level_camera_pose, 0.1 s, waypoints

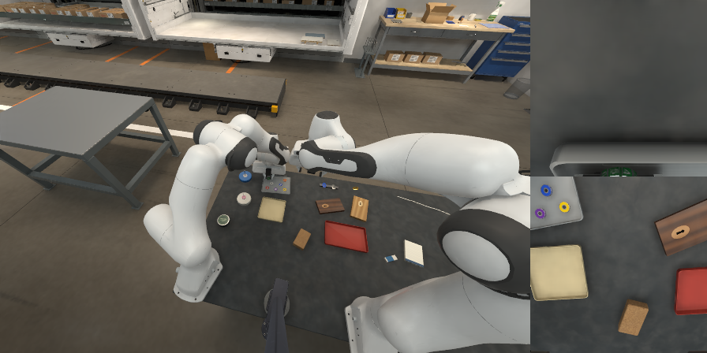R 200 614 534, 0 100 0, 96 0 -28, 80. L 22 889 729, -4 95 -31, 99 0 -11, 21. Camera 909, 0 77 64, 100 0 0
R550653384500600500596500472080 L505722432496595469599500489021

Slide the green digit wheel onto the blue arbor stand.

R550654384 L506713432496595470599500489000
